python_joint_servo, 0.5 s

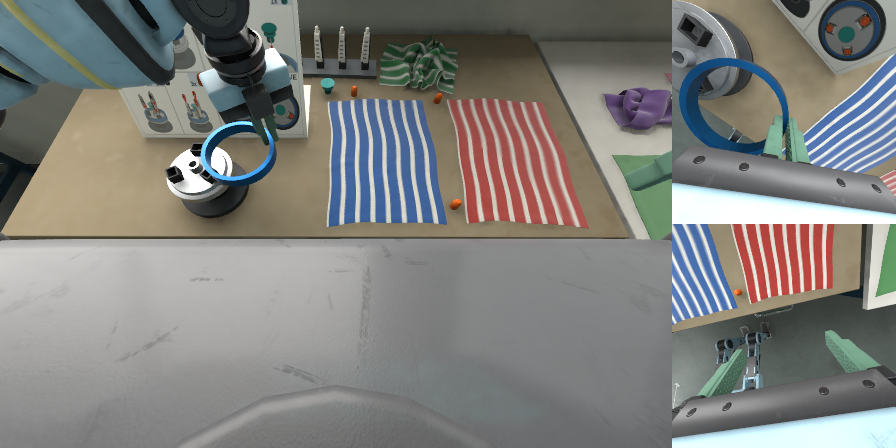R joints 39 97 18 132 115 -105 46, 312 -389 1054, 0 0 -100, 0 -100 0, 110. L joints 118 33 -84 107 90 -96 103, 480 123 935, 1 0 -100, 49 -87 1, 6. Torso joints 382. Base. Head 0 69. Camera 179 0 1258, 36 0 -93, 0 -100 0
right.servo_j([0.675, 1.701, 0.316, 2.301, 2.006, -1.833, 0.797])
right.gripper.move(0.110)
left.servo_j([2.055, 0.577, -1.458, 1.863, 1.578, -1.669, 1.800])
left.gripper.move(0.006)
torso.move(0.382)
base.move(0.000, 0.000, 0.000)
head.move(-0.001, 1.199)

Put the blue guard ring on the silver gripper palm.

right.servo_j([0.674, 1.697, 0.312, 2.303, 2.001, -1.834, 0.797])
left.servo_j([2.053, 0.802, -1.449, 1.939, 1.595, -1.682, 1.653])
left.gripper.move(0.004)
torso.move(0.383)
head.move(-0.001, 1.198)
